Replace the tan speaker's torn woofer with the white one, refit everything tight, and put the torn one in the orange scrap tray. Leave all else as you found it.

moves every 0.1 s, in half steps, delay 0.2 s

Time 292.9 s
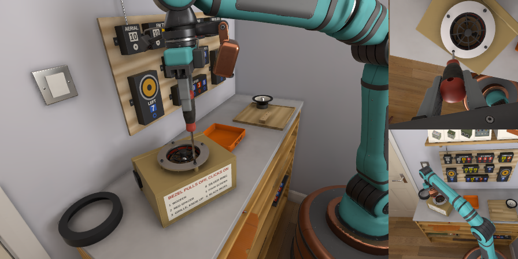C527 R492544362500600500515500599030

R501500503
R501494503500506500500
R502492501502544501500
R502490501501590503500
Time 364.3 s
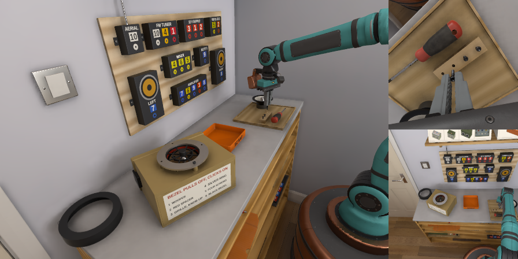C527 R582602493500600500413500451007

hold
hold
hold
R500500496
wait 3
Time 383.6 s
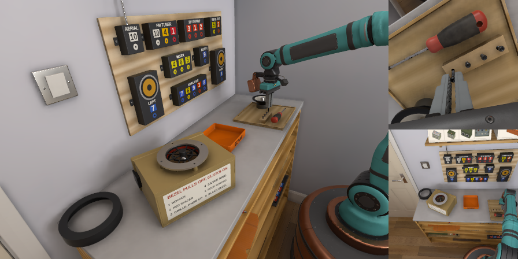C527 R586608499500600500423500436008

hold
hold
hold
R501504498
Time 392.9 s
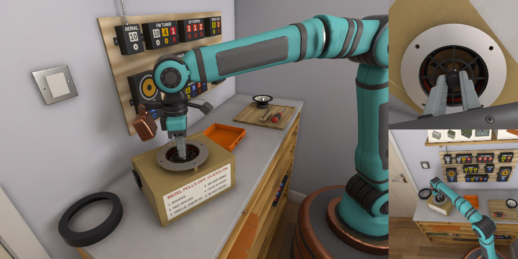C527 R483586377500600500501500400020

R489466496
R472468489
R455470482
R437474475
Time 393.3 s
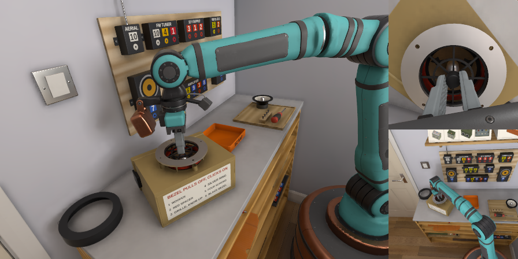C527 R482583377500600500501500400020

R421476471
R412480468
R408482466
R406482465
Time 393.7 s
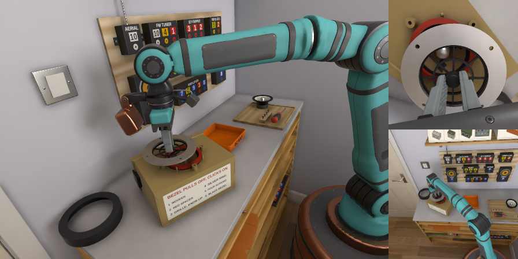C527 R471578373500600501501501400020

R406482465
R406482465
R406484465
R406486465
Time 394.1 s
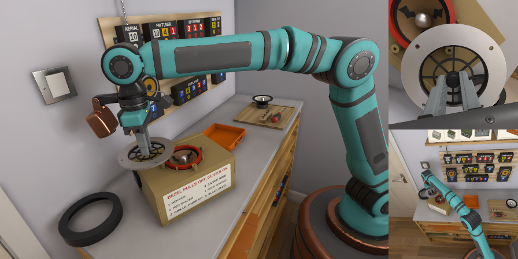C527 R456576367500600501501501400020

R408492466
R414502468
R423514472
R436532477
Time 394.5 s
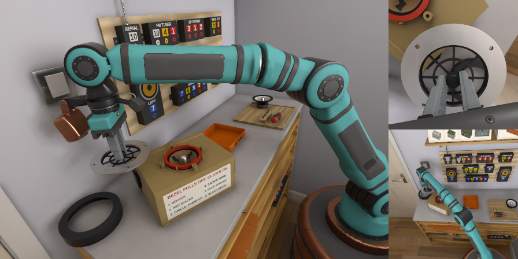C527 R440574362500600501501501400020

R450548480
R463566485
R472580489
R479592494
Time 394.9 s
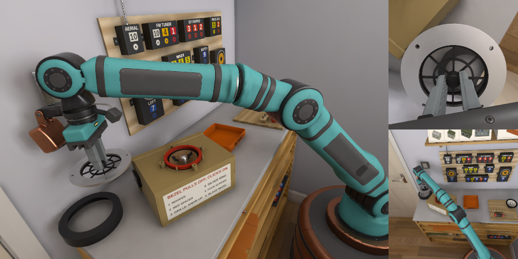C527 R430580358500600501501501400020

R484596496
R489594496
R493590497
R494578498
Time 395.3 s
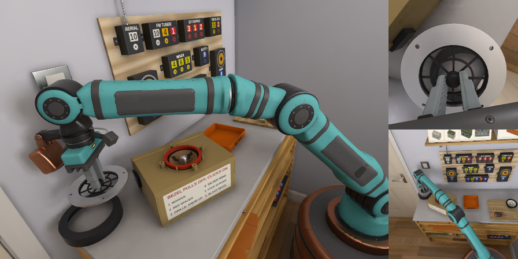C527 R426593356501600501501501400020

R496568499
R500554500
R502542501
R502524501
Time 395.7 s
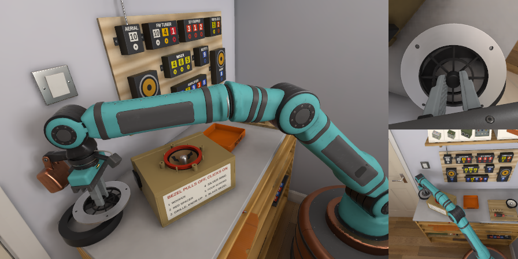C527 R424607356500600500501500400020

hold
hold
hold
R504498501499500502514
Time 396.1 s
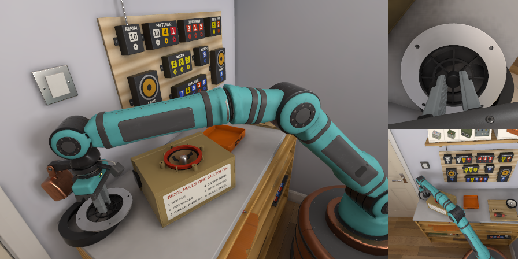C527 R424613356500600500501500400020

hold
hold
hold
hold
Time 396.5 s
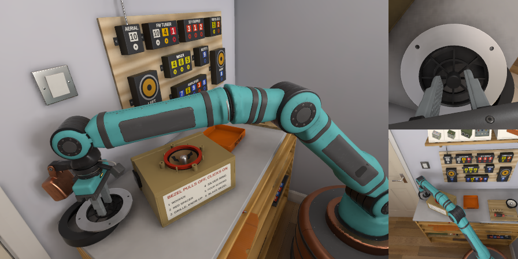C527 R424613356500600500501500400034

hold
R502482501
R504464501
R514442503
R527424508
R545408516
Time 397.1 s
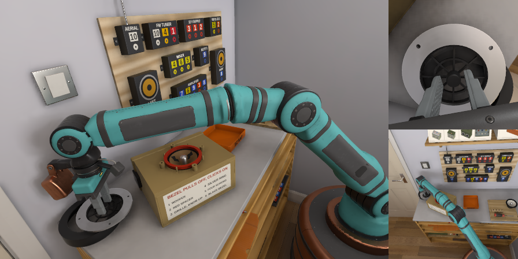C527 R424611356500600500501500400034

R562398522
R577392528
R585394531
R596404535
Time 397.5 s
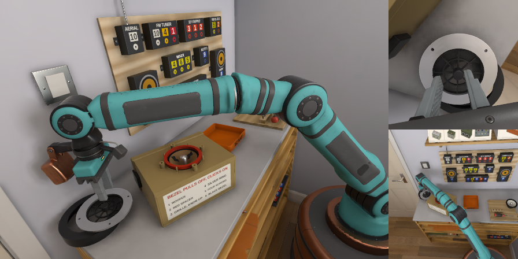C527 R431597358499600500501500400034

R605420539
R617442542
R624464545
R630484547
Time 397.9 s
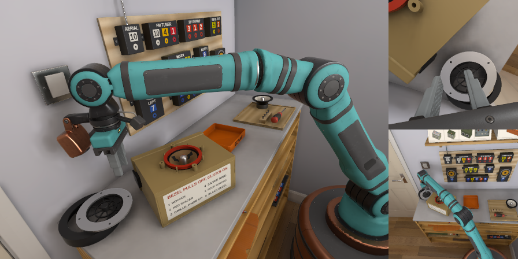C527 R444584363499600500501500400034

R632498547
R628506546
R621510543
R599508537
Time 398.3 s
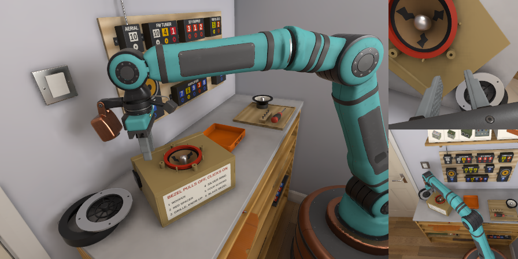C527 R466580371499600500501500400034

R575506527
R547502516
hold
hold
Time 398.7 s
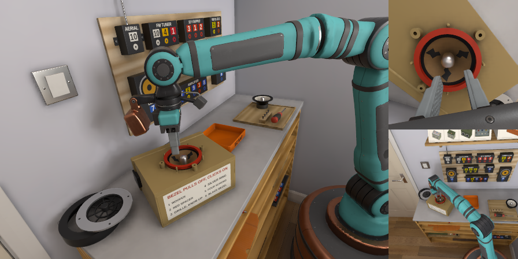C527 R480582376499600500501500400034

hold
hold
R504508501
R504520501
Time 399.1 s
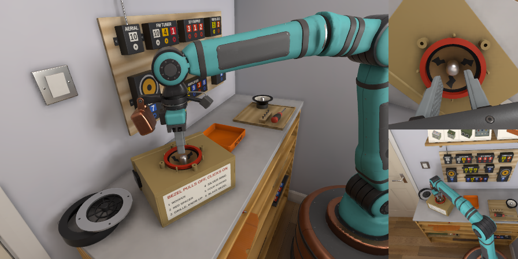C527 R483582377499600500501500400034

R502532501
R501538503
R501538503
R501536503
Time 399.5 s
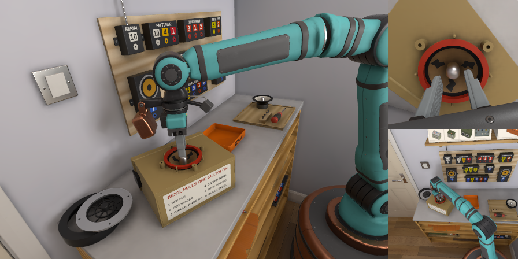C527 R483586377500600500501500400034

R504524501
hold
hold
hold
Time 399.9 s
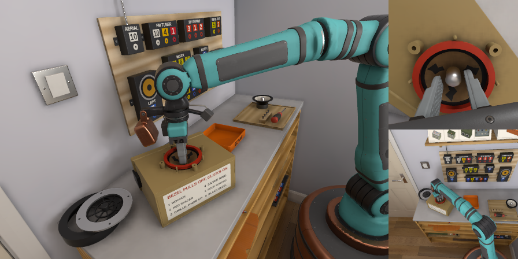C527 R483591377500600500501500400034

R502498501500500500496
hold
R502498501500500500496
hold
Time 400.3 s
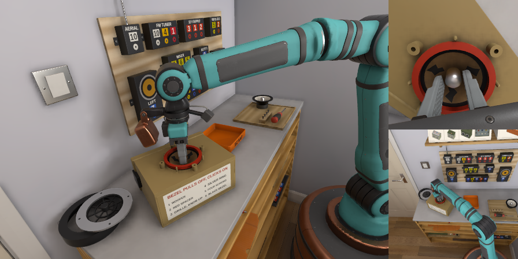C527 R483592377500600500501500400030

R502496501500500500496
hold
R502496501500500500496
hold
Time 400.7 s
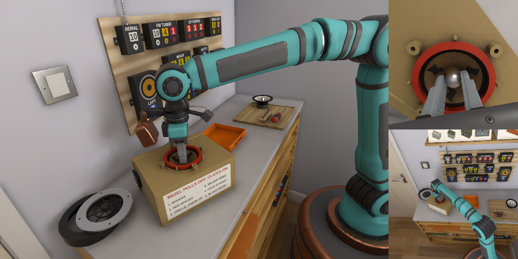C527 R483592377500600500501500400023

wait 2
R504482501
R504466501
R504438501
R504414501
R504394501
R504392506
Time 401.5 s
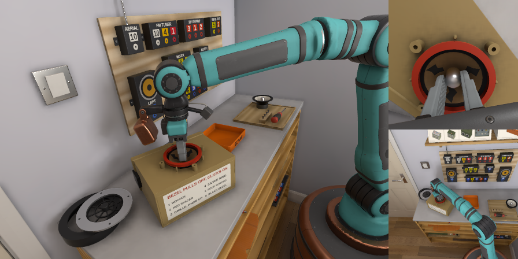C527 R483588377500600500501500400023

R509406514
R514428525
R523452539
R531466557
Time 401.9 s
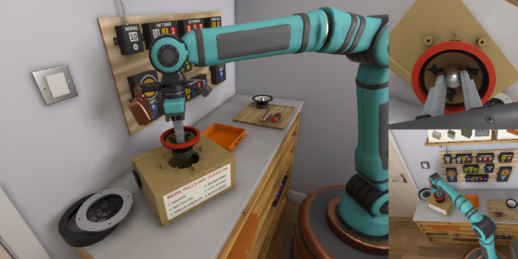C527 R483573378500600500501500400023

R544478580
R553484600
R561488618
R566492627
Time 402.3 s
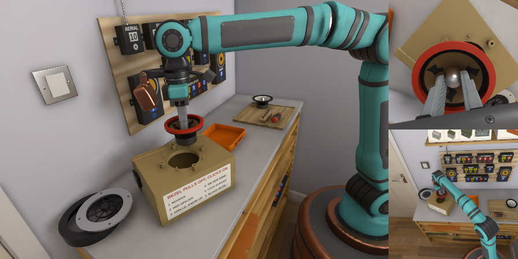C527 R487567386500600500501500400023

R570494633
R570498635
R570512633
R567526630
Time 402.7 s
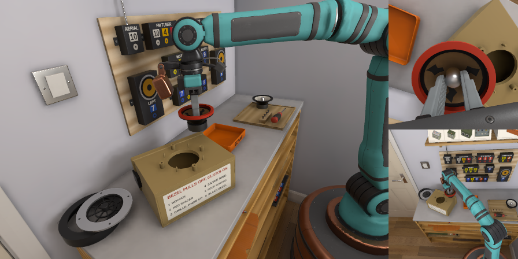C527 R496567405500600500501500400023

R564550622
R561568614
R556586604
R551594595
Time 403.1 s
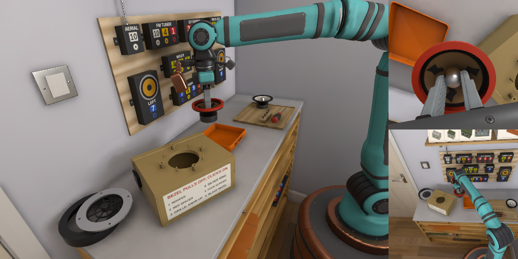C527 R506571426499600500501500400023

R544590584
R538580573
R531562557
R523544541
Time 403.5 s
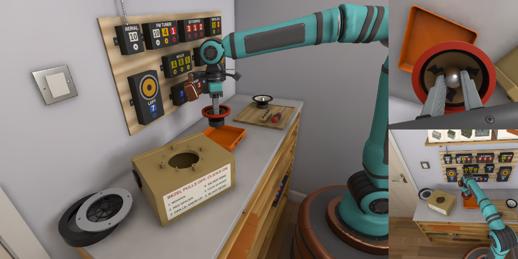C527 R514586442500600500501500400023

R515524523
R508510512
R505500504
hold
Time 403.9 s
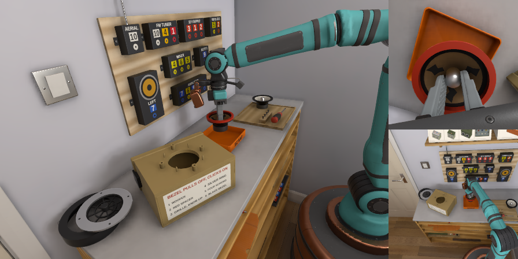C527 R518595450500600500501500400023

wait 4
R501494498
hold
hold
hold
R503504499
R503516499
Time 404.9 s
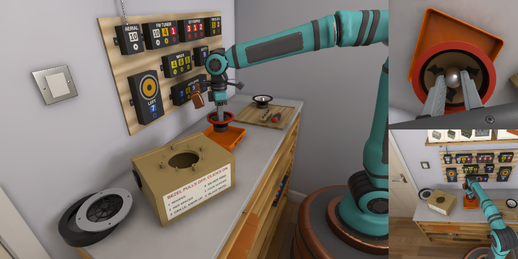C527 R519596450500600500501500400023

R503530499
R502540501
R502542501
R502540501
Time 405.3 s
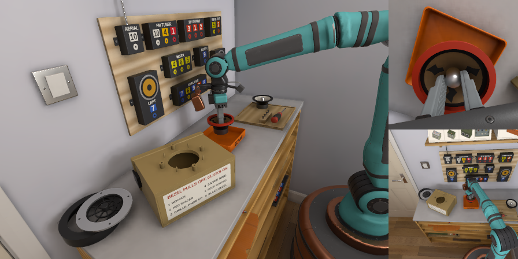C527 R519599450500600500501500400023

R502534501
R503528499
R503518499
hold
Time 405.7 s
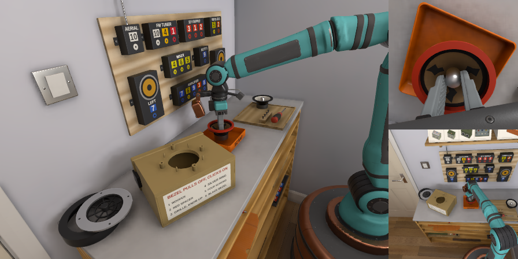C527 R519607450500600500501500400023

hold
hold
R502498501
R502500501
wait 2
R503504499500498500510
hold
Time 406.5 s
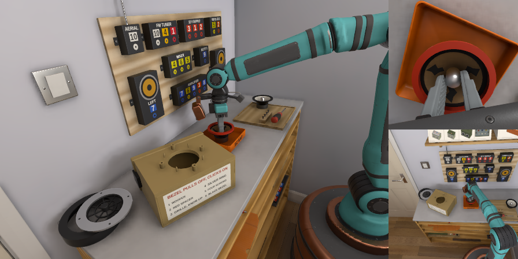C527 R519609450500600500501500400023

hold
hold
hold
hold
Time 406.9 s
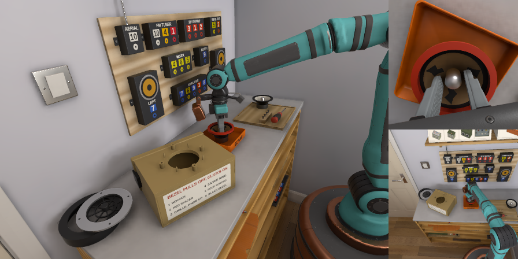C527 R519609450500600500502500400033

R500480500
R502462501
R508442507
R515434517
R529444531
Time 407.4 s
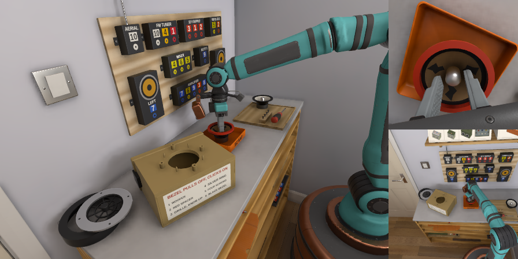C527 R519606450500600500502500400033

R542460547
R563476570
R579486589
R591492602
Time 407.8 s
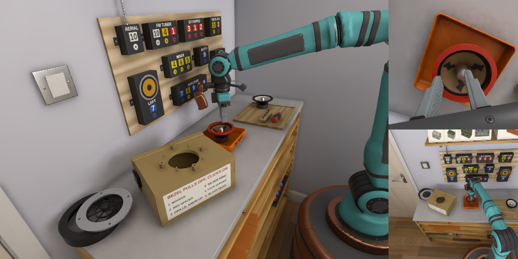C527 R523598455500600500502500400033

R595496608
R597498609
R598498612
R598500612501500498500
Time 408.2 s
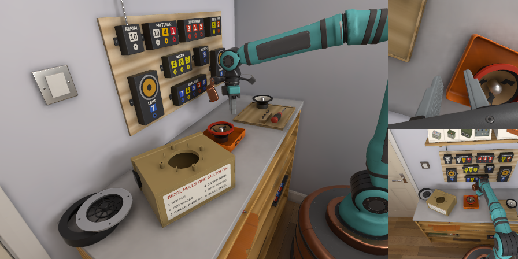C527 R537597471499600500502500400033

R598500612
R598500612
R601500610
R601500610
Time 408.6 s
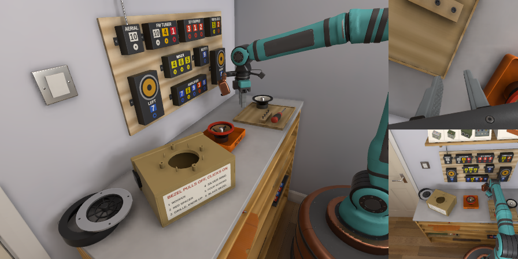C527 R552597489500600499502499400033

R601500610
R598500612
R598500612
R595500608
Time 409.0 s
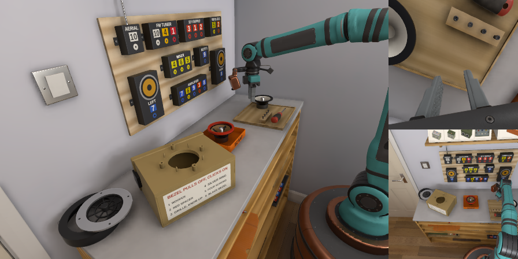C527 R567598507500600499502499400033

R591498602
R577498584
R559498564
R535498537
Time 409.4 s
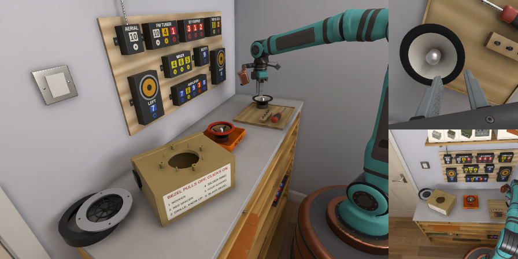C527 R582598524500600499502499400033

R519498518
hold
hold
hold
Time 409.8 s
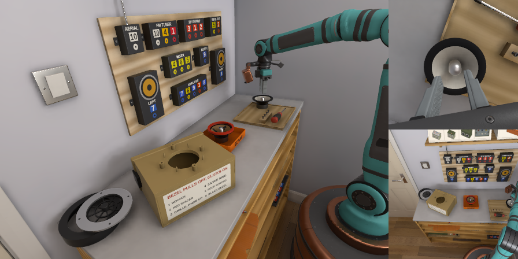C527 R587598531500600500502500400033

hold
hold
hold
R500498496
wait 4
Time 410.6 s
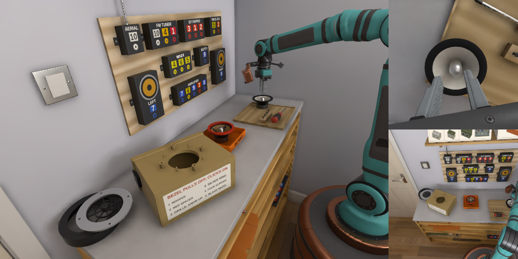C527 R587598531500600500502500400033

R498508493
R499520491
R499532491
R498540493
R500540496
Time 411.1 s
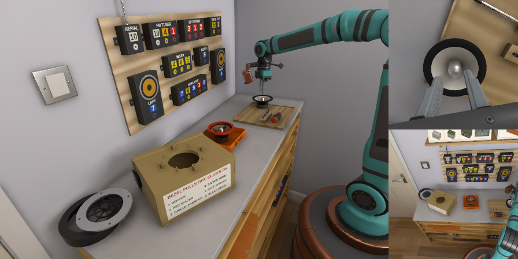C527 R587600530500600500502500400033

R500536496
R501524496
hold
hold
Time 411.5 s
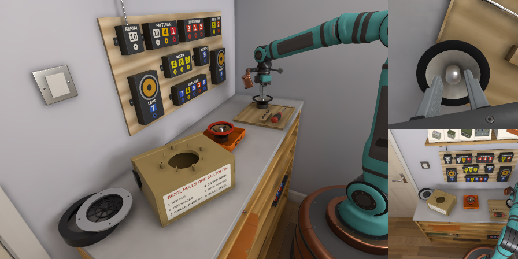C527 R587606529500600500502500400033

hold
R501498498500502500496
hold
R501498498500500500496
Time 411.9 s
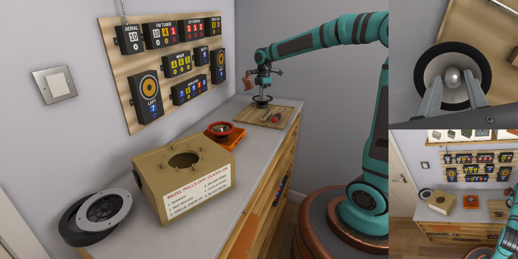C527 R587608529500600500502500400033

hold
R501498498502500501496
hold
R501498498500500500496
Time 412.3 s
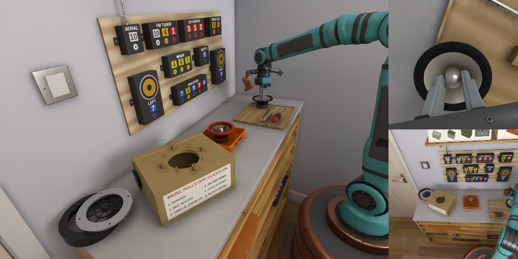C527 R587608529500600500502500400025

hold
hold
hold
hold
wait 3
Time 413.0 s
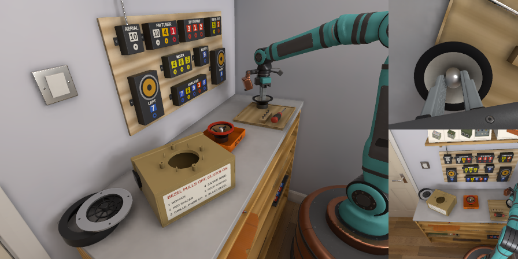C527 R587608529500600500502500400023

R501484498
R499468497
R498444495
R495428490
R490424481
R485434473
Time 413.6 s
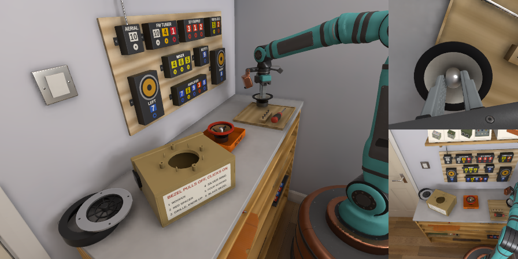C527 R587603529500600499502499400023

R474446457
R461458440
R446464419
R434466401
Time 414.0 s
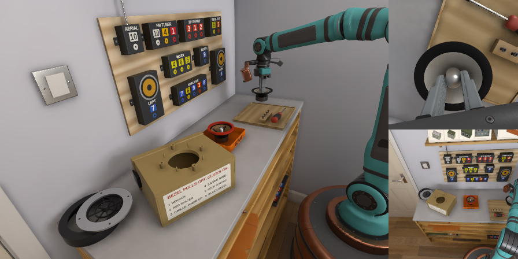C527 R584594525500600500502500400023

R425466389
R421468383
R420468381
R419468378
